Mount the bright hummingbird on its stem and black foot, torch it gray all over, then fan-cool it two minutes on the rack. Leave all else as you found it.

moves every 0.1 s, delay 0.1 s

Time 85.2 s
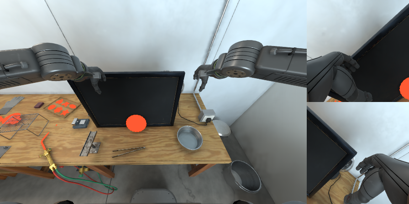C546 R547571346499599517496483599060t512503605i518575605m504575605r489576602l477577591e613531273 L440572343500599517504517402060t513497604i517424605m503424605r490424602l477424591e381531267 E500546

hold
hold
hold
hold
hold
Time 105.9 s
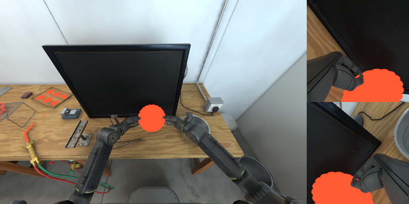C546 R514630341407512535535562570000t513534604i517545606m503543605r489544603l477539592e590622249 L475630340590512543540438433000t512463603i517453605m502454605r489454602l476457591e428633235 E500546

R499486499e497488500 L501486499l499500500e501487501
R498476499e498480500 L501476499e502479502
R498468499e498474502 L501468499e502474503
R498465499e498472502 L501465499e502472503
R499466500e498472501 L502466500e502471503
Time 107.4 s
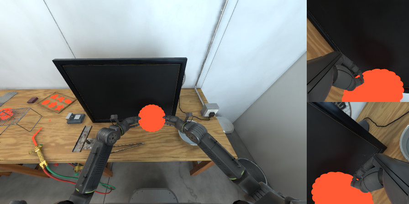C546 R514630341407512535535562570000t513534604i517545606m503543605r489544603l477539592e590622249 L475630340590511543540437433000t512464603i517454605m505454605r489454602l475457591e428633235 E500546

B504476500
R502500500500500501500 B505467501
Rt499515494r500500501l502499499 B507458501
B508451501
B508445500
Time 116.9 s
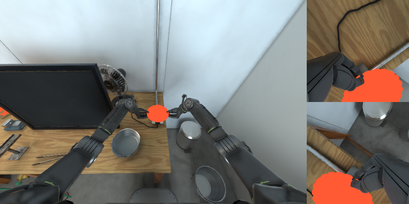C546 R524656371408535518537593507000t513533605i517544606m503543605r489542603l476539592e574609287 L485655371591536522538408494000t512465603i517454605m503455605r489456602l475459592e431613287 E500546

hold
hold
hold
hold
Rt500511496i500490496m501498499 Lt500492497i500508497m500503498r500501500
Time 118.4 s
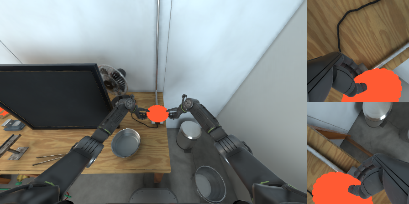C546 R524656371408536519537592507025t513520605i517559605m503557606r490557603l476558592e574609287 L485655371591536522538408494024t512479605i517442606m503442605r489442602l477440592e430613287 E500546

Lt501502500l500498500
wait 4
R502499499 L498499498
R506499498 L495500498
R511498498 L490499497
R515498497 L485498497
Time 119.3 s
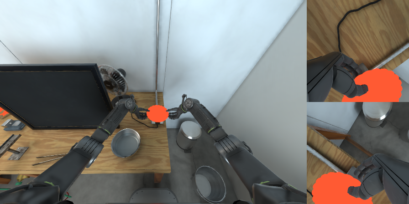C546 R525656371408536519537592507028t513519605i518559606m503559606r489560602l477562592e574609287 L485655370591536522538408494028t513481605i518441606m504441605r489440602l477438592e430613287 E500546

R517495495502500500500 L483495494502500500500
R517491492504500500500 L484491492504500500500
R513483487509500500500 L488483486508500500500
R508474482513500500500 L493475481513499500500
R504469477516499500500 L497469477516499500500
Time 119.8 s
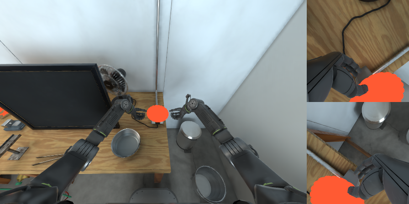C546 R531654369408535520537592510028t513519605i518559606m503559606r489560602l477562592e579610283 L479653368591535523538408491028t513481605i518441606m504441605r489440602l477438592e425614283 E500546

R502466475517499500500 L499467475517500500500
R501470478515499500500 L499470478515500500500
R501476482512499501500 L499475483512500500500
R500484489508499501500 L499484489508500500500
R500491494
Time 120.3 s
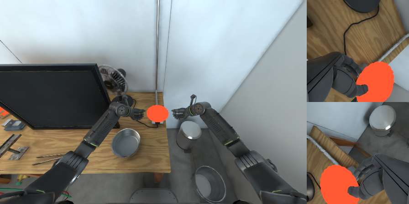C546 R532642362408531526538588529028t513519605i518559606m503559606r489560602l477562592e590612271 L478641361590531531539412473028t513481605i518441606m504441605r489440602l477438592e416619272 E500546

hold
hold
hold
R498494494504500500500t500499500i500501500m500502500r500501500l500501500 L497495493504500500500t500502500i500498500m500498500r500498500l500498500
R497489488509500500500t500493500i500507500m500507500r500507500l500506500 L493490488509500500500t500508500i500492500m500492500r500492500l500493500
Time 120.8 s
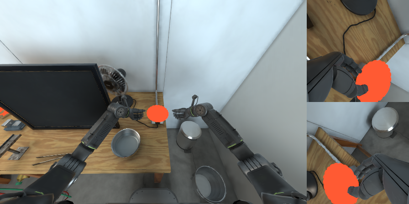C546 R532640361408529526537587532028t513519605i518559606m503559606r489560602l477562592e591612270 L478639360590530532539413471028t513481605i518441606m504440605r489440602l477438592e416619271 E500546

R495482480515500500500t500488500i500512500m500512500r500512500l500512500 L487482479515500500500t500513500i500487500m500487500r500488500l500487500
R493477473520500500500t500485500i500514500m500514500r500514500l501511499 L483476472520500500500t500514500i500487500m500487500r500487500l501489499
R492472469523500501500l501506499 L480472467523500501500t500509500e469501457
R491470467525499501500l500503499 L479471465525500501500m500496500l500497499
R491469466526499501500l500501500 L478470465525500501500
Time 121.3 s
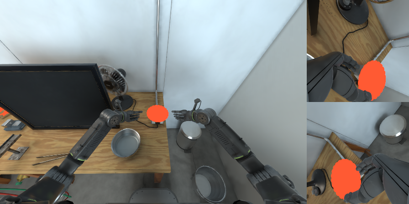C546 R530633353408523532537578550059t513504605i518575606m503575606r489575602l477575591e595614261 L473632352590523538540422453058t513496605i518425606m504425605r489425602l478426592e408621261 E500546

R491469467526499501500l500501500 L478470465526500500500
R492470468526499501500l500501500e507504462 L479470467526500500500
R493470471525499501500l500501500e505503465 L479470468526501500500
R495471475524498499500 L480471473524501502500
R497472479521497496500l500501500 L482473477521502505500
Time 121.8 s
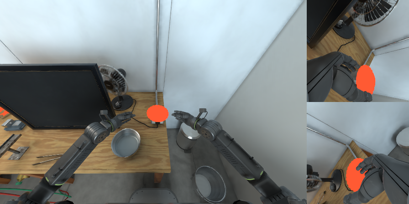C546 R527621342408511537536558573061t513502605i518575606m503576606r489576602l477577591e599616247 L465620340590511543541442429060t513497605i518425606m504425605r489424602l476422591e398619243 E500546

R501473485516495490500 L484474484515504511500
R503474491510493484500 L485474490509507517500
R506474497507492480500 L487475496505508521500
R507475501504492477500 L488475500503509523500
R509476503504491476500 L489476503502508523500
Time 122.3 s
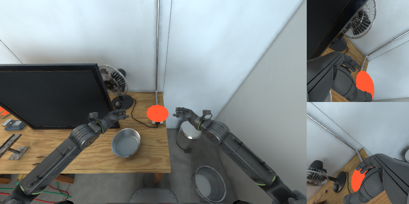C546 R528611338407520532537537585061t513502605i518575606m503576606r489576602l477577591e603612244 L459611335590520539544462418060t513497605i518425606m504425605r489424602l476422591e389611237 E500546

R510477503503491476500 L489476503502508524500e473460528
R510476504504491476500 L490476504502508524500
R510477504503492476500 L490477504502508524500
R510476504504492476500 L490477504501509524500
R510477504503492476500 L490477504501509524500
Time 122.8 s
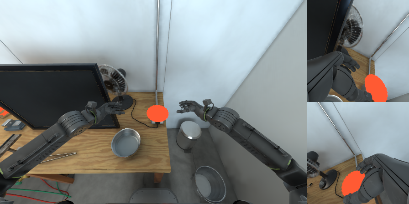C546 R532603339415547524537521590061t513502605i518575606m503576606r489576602l477577591e611600254 L455603336583547530544478413060t513497605i518425606m504425605r489424602l476422591e379596248 E500546

R510477504503491476500 L490477503501509524500
R509477504503491476500 L490477503502508524500
R509477505504491476500 L491477503502508524500
R509477505504491476500e500478524 L491477504502509524500
R508477505504491476500e500475524 L492477504502509524500e502481525
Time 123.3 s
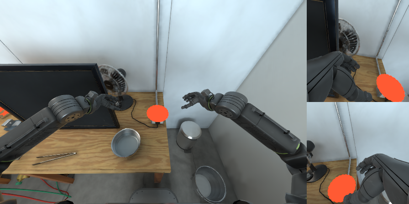C546 R536595341434573517530505595061t513502605i518575606m503576606r489576602l477577591e613589265 L450594338565573522538495408060t513497605i518425606m504425605r489424602l476422591e376586258 E500546

R508477504503491476500e501471524 L492477504501509524500e501477525
R508477504503492476500e501469523 L491477504501508525500e501475525
R508477504503492476500e500469522 L491478504502508525500e502475524
R508477504504492477500e499469520 L492478503502508524500e502474522
R508478504504491477500e498469519 L492478503502509524500e502468519
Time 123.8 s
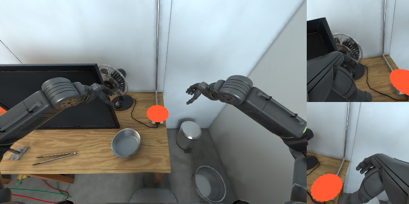C546 R539588343455588515520494598061t513502605i518575606m503576606r489576602l477577591e613581272 L446588339543588518528506404060t513497605i518425606m504425605r489424602l476422591e377579265 E500546

R508478504504491476500e499466517 L492478503502509524500e500458516
R508478503503491476500e499459514 L492478503502508524500e499450514
R508479503503492476500e500453512 L492478503502508524500e500446510
R508479503503492477500e500450509 L491478503502508524500e502446507
R507482503503493480500e499457506 L492481503501507521500e502454505
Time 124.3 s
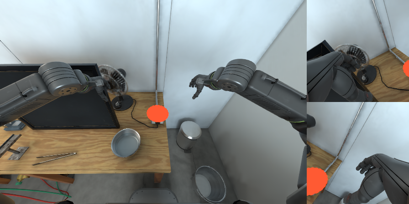C546 R543580344483597515505485599061t513502605i518575606m503576606r489576602l477577591e613566278 L443580341516597517514515402060t513497605i518425606m504425605r489424602l476422591e377563271 E500546

R506484502503494484500e498466503 L493484502501505517500e503465504
R504490501502496489500e498478502 Le502478502
R503494500501498494500 L497494500
hold
hold
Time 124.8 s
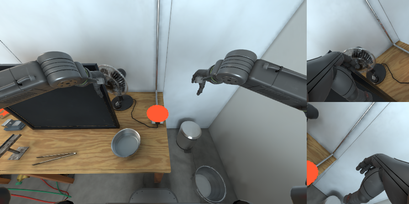C546 R546576346500598517495483598061t513502605i518575606m503576606r489576602l477577591e613554280 L440575342499598517506517402060t513497605i518425606m504425605r489424602l476422591e377550273 E500546

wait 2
R500498499 L500498498
R500492499e499493501 L500492498e500492501
R500483499e499484501 L500483498e501483501
R500473498e499475501 L500473499e501475501
R500469498e499473501 L500469499e501473502
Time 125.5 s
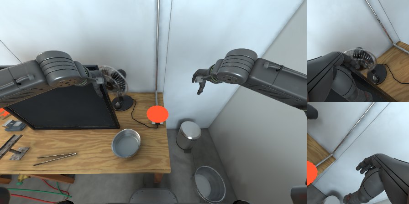C546 R546576346500598517495483598061t513502605i518575606m503576606r489576602l477577591e613554279 L440575342499598517506517402060t513497605i518425606m504425605r489424602l476422591e377551272 E500546

R500467498e499471501 L500467499e501471502
R500466499e499469502 L500466499e501469502
R500467499e499468501 L500467499e501468501
R500470499e499471501 L500470499e501470501
R500473499e499473501 L501472498e501472501
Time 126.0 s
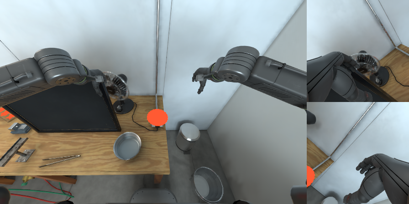C546 R546574346500598517495483598061t513502605i518575606m503576606r489576602l477577591e613554280 L440574342499598517506517402060t513497605i518425606m504425605r489424602l476422591e377550273 E500546

R500475498e499475501 L501475498e501476502
R500477499e500475500 L501477498e500475501
R500482498e500479500 L500482499e500478501
hold
hold
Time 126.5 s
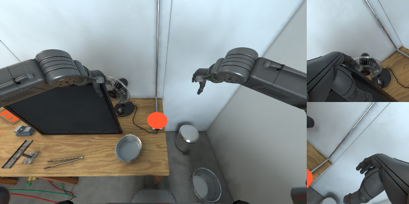C546 R546576346500598517495483598061t513502605i518575606m503576606r489576602l477577591e613554280 L440575342499598517506517402060t513497605i518425606m504425605r489424602l476422591e377551273 E500546

R500498499
hold
hold
hold
hold
B500501500
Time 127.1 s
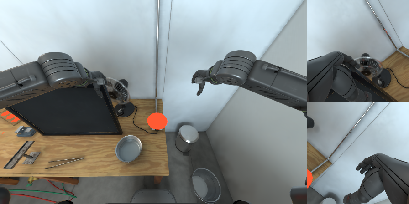C546 R546577346500598517495483598061t513502605i518575606m503576606r489576602l477577591e613554280 L440576342499598517506517402060t513497605i518425606m504425605r489424602l476422591e377550273 E500546

B500505500
B499511500
B498519499
B497525499
B497531499
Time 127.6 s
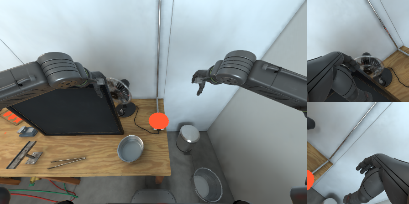C546 R545577346499598517495483598061t513502605i518575606m503576606r489576602l477577591e611554280 L439576342498598517506517402060t513497605i518425606m504425605r489424602l476422591e376550272 E500546

R496498498 B497537500
B496543500
B495548499
B495552499
B495557499
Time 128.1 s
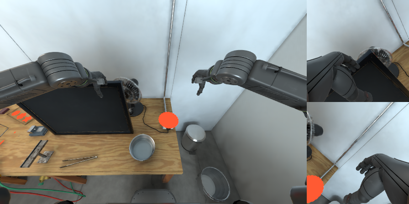C546 R546577346500598517495483598061t513502605i518575606m503576606r489576602l477577591e612554279 L440576342499598517506517402060t513497605i518425606m504425605r489424602l476422591e377550272 E500546

B495560499
B494563499
B494566499
B494568499
B494569498
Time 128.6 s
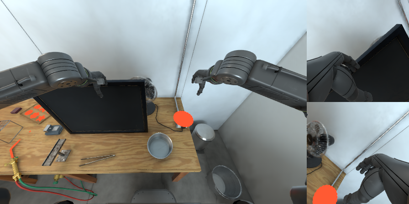C546 R546577346500598517495483598061t513502605i518575606m503576606r489576602l477577591e616554280 L440576342499598517506517402060t513497605i518425606m504425605r489424602l476422591e380550273 E500546

B493569498
B493569499
B493569499
B494567499
B494565499
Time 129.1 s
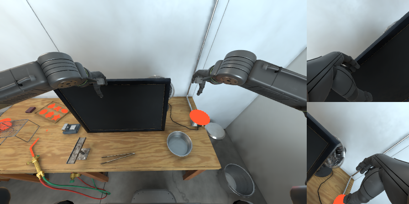C546 R546576346500598517495483598061t513502605i518575606m503576606r489576602l477577591e616554280 L440576342499598517506517402060t513497605i518425606m504425605r489424602l476422591e381550273 E500546

B494562499
B495560499
L502499498 B495556499
B495551499
B496546499
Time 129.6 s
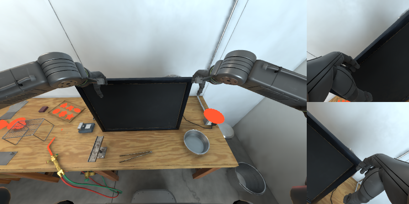C546 R546576346500598517495483598061t513502605i518575606m503576606r489576602l477577591e616554280 L440576342499598517506517402060t513497605i518425606m504425605r489424602l476422591e381550273 E500546

B497541499
B497535499
B497529499
B497523500
B498517500
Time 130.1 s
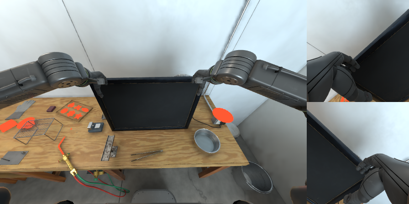C546 R546576346500598517495483598061t513502605i518575606m503576606r489576602l477577591e615554280 L440576342499598517506517402060t513497605i518425606m504425605r489424602l476422591e379550273 E500546

B499510500
hold
hold
hold
hold
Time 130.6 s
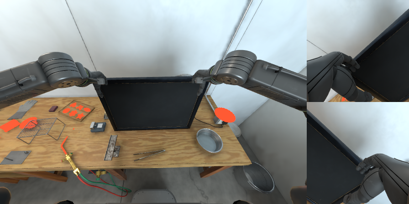C546 R546576346500598517495483598061t513502605i518575606m503576606r489576602l477577591e613554279 L440576342499598517506517402060t513497605i518425606m504425605r489424602l476422591e378550273 E500546

hold
hold
hold
hold
hold
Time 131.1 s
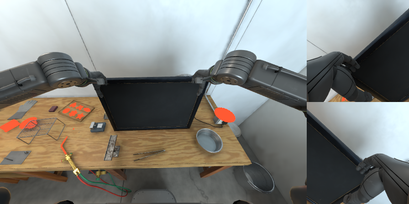C546 R546576346500598517495483598061t513502605i518575606m503576606r489576602l477577591e613554280 L440576342499598517506517402060t513497605i518425606m504425605r489424602l476422591e378550273 E500546

hold
Le499493498
Le500483496
Le501474494
Le502470493
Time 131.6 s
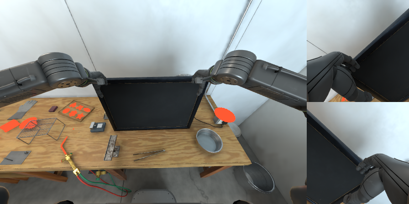C546 R546576346500598517495483598061t513502605i518575606m503576606r489576602l477577591e613554280 L440576342499598517505517402060t513497605i518425606m504425605r489424602l476422591e377547271 E500546

Le503468492
Le504465491
Le506464491
Le508462491
Le511461491
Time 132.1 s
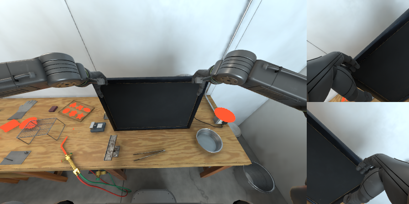C546 R546576346500598517495483598061t513502605i518575606m503576606r489576602l477577591e613554280 L440576342499598517505518402060t513497605i518425606m504425605r489424602l476422591e379534268 E500546

Le514458490
L498499498e513466492
hold
hold
hold
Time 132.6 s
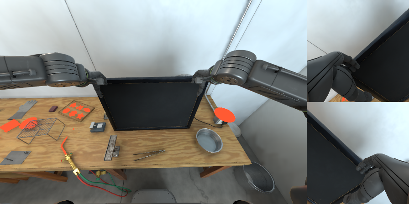C546 R546577346500598517495483598061t513502605i518575606m503576606r489576602l477577591e613554280 L440576342499598517505517402060t513497605i518425606m504425605r489424602l476422591e382523265 E500546

hold
hold
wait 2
Re500488498
Re501477495
Re502469492 L500499499
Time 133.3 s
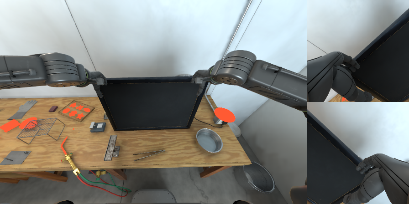C546 R546577346500598517495483598061t513502605i518575606m503576606r489576602l477577591e613554279 L440576342499598517505517402060t513497605i518425606m504425605r489424602l476422591e382522265 E500546

Re500464491
Re498463491
Re496462491
Re494461491
Re492459490
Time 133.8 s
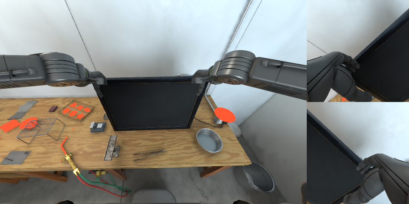C546 R546576346500598517495483598061t513502605i518575606m503576606r489576602l477577591e612538276 L440576342499598517505517402060t513497605i518425606m504425605r489424602l476422591e382522265 E500546

Re490459490
Re490467492
hold
hold
hold
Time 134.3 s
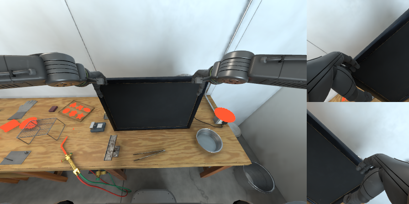C546 R546576346500598518495482598061t513502605i518575606m503576606r489576602l477577591e610527273 L440576342499598517505517402060t513497605i518425606m504425605r489424602l476422591e383522265 E500546

hold
hold
R498499507499500500500e496502508 L502499507499500500500e504500509
R496499517498500500500e492503516 L504499517498500500500e507503517
R492498531496500500500 L507499532496500500500e513505529
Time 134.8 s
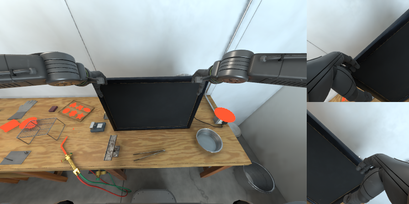C546 R545576348500599517495483599061t513502605i518575606m503576606r489576602l477577591e609527274 L440576344499599517505517402060t513497605i518425606m504425605r489424602l476422591e383523267 E500546

R490498544494500500500 L510499544494501500500e519508538
R488498552493500500500 L511500552493501500500e524509543
R487498555492501500500 L512500555492501499500
R487498553492501501500 L512500553492501499500
R488500549493501501500 L512501549493501499500
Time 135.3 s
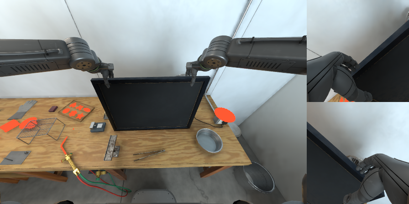C546 R542576364500600508496492600061t513502605i518575606m503576606r489576602l477577591e600525284 L444576360499600508505508400060t513497605i518425606m504425605r489424602l476422591e390524278 E500546

R491508536 L509508537
R495516523498500500500 L506516523
R498524511 L503523511
R499527503 L502527503500500500500e505509509
R500530499 L500530500e504509508
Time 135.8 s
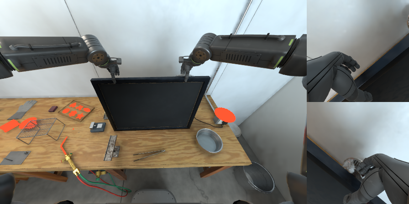C546 R539581375500600502496498600061t513502605i518575606m503576606r489576602l477577591e590528293 L446581372500600502504502400060t513497605i518425606m504425605r489424602l476422591e398527289 E500546

R500530498 L500530499
R500527499 L500527499
R500521499e497507505 L500522499
R500514499
L500507498
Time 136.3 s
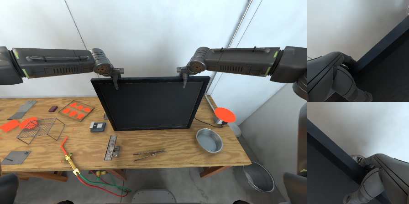C546 R539591376500600502496498600061t513502605i518575606m503576606r489576602l477577591e590532295 L446591372499600502504502400060t513497605i518425606m504425605r489424602l476422591e399530291 E500546

hold
hold
hold
hold
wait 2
Rt500504500i500496500m500495500r500495500l500493501 L500499498t500496500i500503500m500505500r500504500l501505501
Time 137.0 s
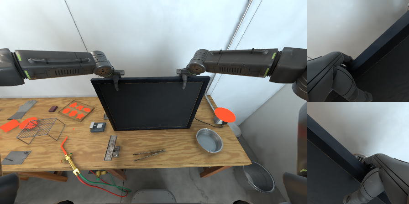C546 R539593376500600502496498600061t513502605i518575606m503576606r489576602l477577591e590532296 L446593372500600502504502400060t513497605i518425606m504425605r489424602l476422591e399531291 E500546

hold
Rt500504500m500495500r500495500l500494500 Lt500496500i500503500m500505500r500504500l500505500
Rt500504500i500496500m500495500r500495500l500496500 Lt500496500i500503500m500505500r500505500l500505500
Rt500504500i500496500m500495500r500495500l500495500 Lt500496500i500503500m500505500r500505500l500505500
Rt500504500i500496500m500494500r500495500l500495500 Lt500496500i500504500m500505500r500505500l500505500
